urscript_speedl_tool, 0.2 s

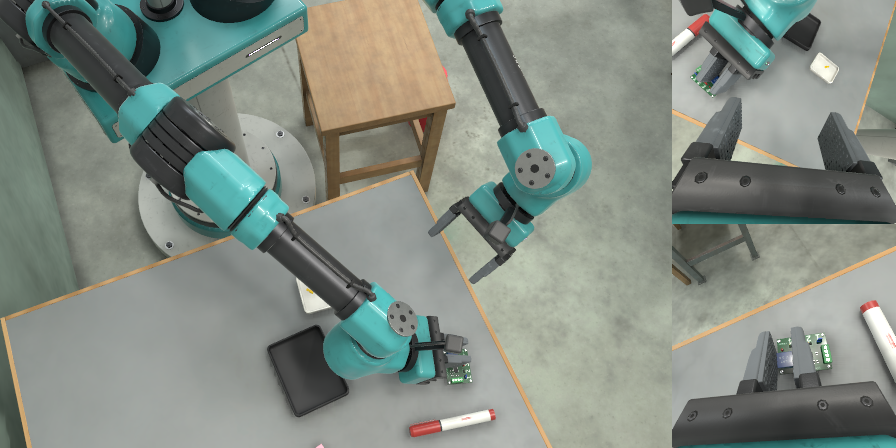R 181 1113 275, 84 54 8, 9 0 -100, 18. L 174 981 395, -64 66 -40, -63 -16 76, 80. Camera 1147, -1 91 41, 100 1 0

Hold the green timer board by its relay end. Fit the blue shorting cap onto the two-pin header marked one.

speedl(in_tool([-0.005, 0.003, 0.004, 0.00, 0.00, 0.00]), a=5) # right
rq_move(255) # right
speedl(in_tool([0.000, 0.000, 0.000, 0.00, 0.00, 0.00]), a=5) # left
rq_move(0) # left
